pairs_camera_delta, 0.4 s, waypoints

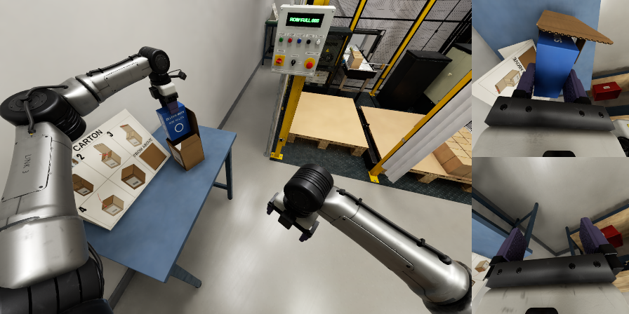R 145 178 451, 0 68 74, 72 51 -47, 94. L -271 -204 664, 0 68 73, 72 51 -47, 49. Base. Camera 658, 0 -68 -74

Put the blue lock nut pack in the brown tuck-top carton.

R: position x=+0 y=+0 z=+0 | L: position x=+5 y=+60 z=+66 rotation rx=+0.1 ry=+0.0 rz=+0.0 grip=-4 | base forward=+0 left=+0 turn_left=+0.0
